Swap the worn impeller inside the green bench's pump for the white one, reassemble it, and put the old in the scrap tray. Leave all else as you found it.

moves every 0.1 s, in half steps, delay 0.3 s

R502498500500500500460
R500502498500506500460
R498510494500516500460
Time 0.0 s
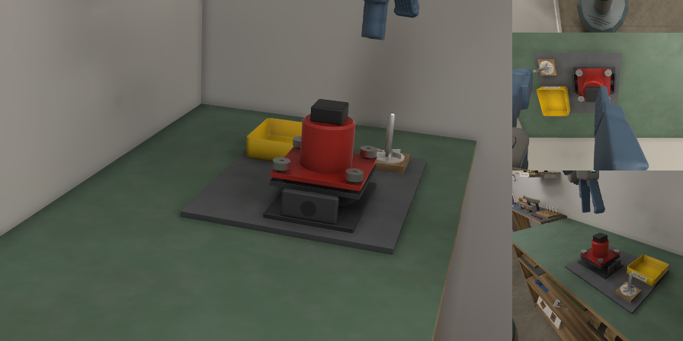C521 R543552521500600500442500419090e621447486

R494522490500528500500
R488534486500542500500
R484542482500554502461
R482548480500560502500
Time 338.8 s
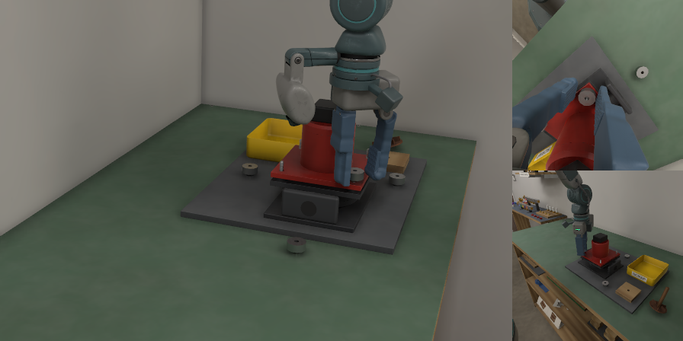C521 R536603509500600500407500462034e593464491

R518498498500402500466
R514498502500438500500
R506498506500484500500
R498496506500540500500
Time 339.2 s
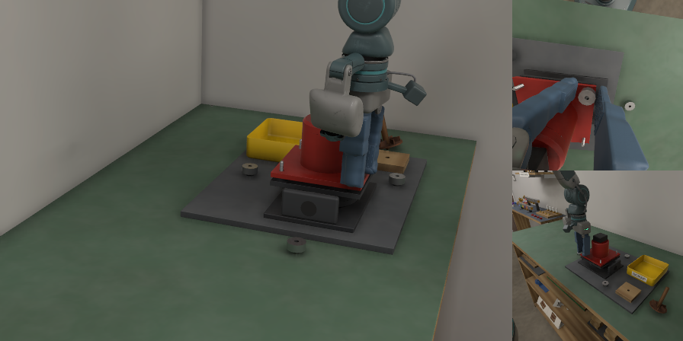C521 R538603508500600500461500408034e595463490

R492496502500584500500
R490496502500604500500
R490496504500608500500
R490496506500606500500
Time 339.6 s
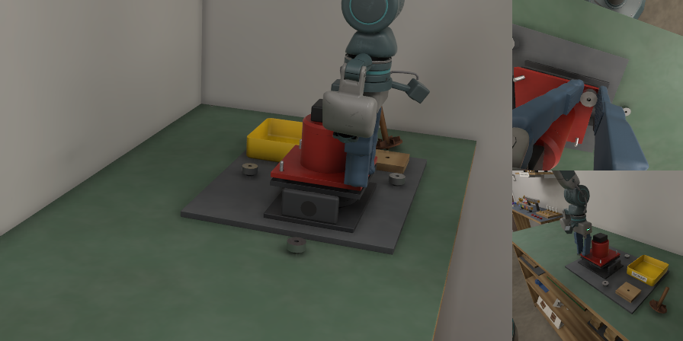C521 R539603509500600500459500409024e595463491

R492496508500606500500
R494496510500606500500
R496496512500598500500
R500496508500562500500
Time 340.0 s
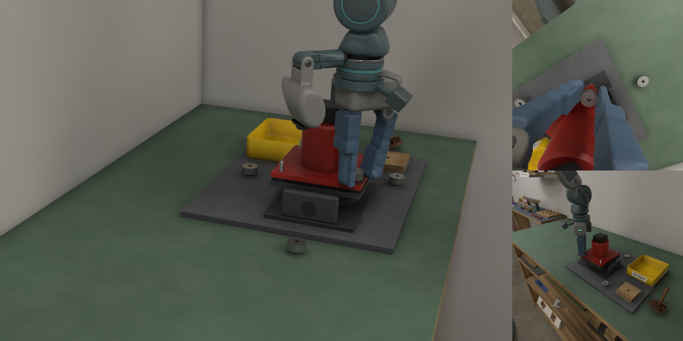C521 R537603510500600499406500465024e594464491

hold
hold
hold
R498496502500500500510
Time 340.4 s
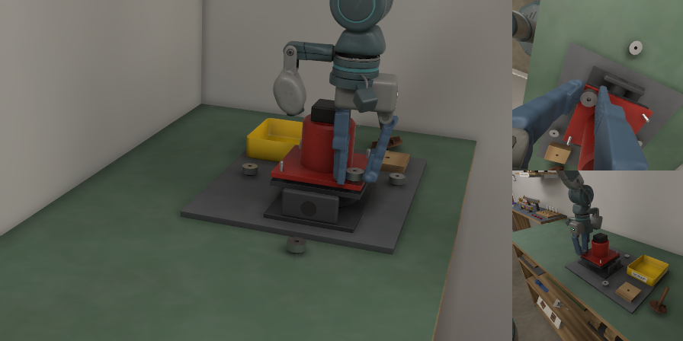C521 R536603511499600500402500521024e593464492

R496496502500494500500
R498496496502456500500
R504498490502416498500
R510498486500398500500
R514498488500394500500
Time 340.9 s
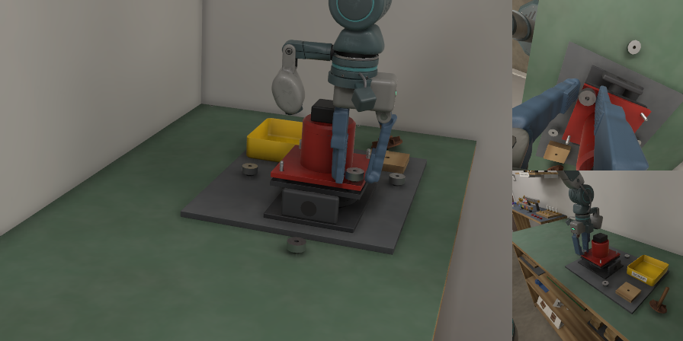C521 R535603512499600500401499516034e593464492

R514498490500394500500
R514498492500394500500
R518498496500394500500
R518498498500402500466
